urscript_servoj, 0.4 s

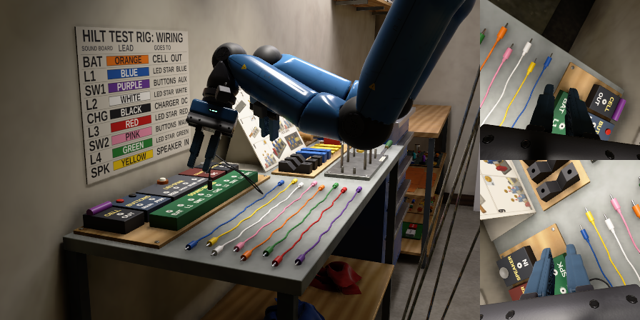R joints -11 18 95 -27 -109 -70, 554 -219 1000, 12 -41 -90, -93 27 -25, 20. L joints -13 17 98 -28 -111 -67, 540 209 1006, 12 42 -90, 92 30 26, 20. Torso joints 776. Base. Camera 43 1092 1236, 41 -89 -22, -91 -42 -1
servoj([-0.1963, 0.3209, 1.6650, -0.4714, -1.9021, -1.2160]) # right
rq_move(201) # right
servoj([-0.2284, 0.2960, 1.7191, -0.4870, -1.9441, -1.1728]) # left
rq_move(201) # left
set_torso([0.776])
set_base([0.000, 0.000, 0.0000])

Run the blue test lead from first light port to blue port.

servoj([-0.2634, 0.2865, 1.4621, -0.6450, -1.8248, -1.2759]) # right
servoj([-0.2204, 0.2709, 1.5069, -0.6537, -1.8246, -1.3180]) # left
set_base([0.000, 0.000, 0.0001])
